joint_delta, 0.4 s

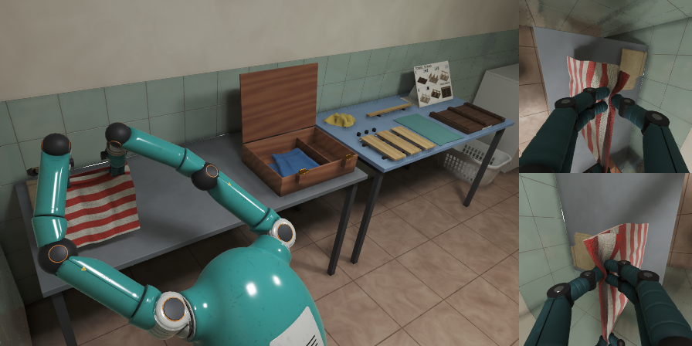R joints 165 14 -80 28 86 -105 -121, 604 67 370, 53 -15 -83, -81 21 -55, 0, tips 0 -11 145, 12 6 146, -12 6 146. L joints 151 67 -70 65 -87 98 20, 648 232 367, 52 -12 -84, 82 -21 54, 2, tips 0 16 145, 12 -2 145, -12 -3 145. Torso joints 298. Base. Camera -492 617 1153, 53 -64 -55, -74 -67 8

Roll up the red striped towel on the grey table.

R512507501502490499493500t500527484i500479489m500480489 L513494505493494498502498t500474486i500519490m500518490 B500500500
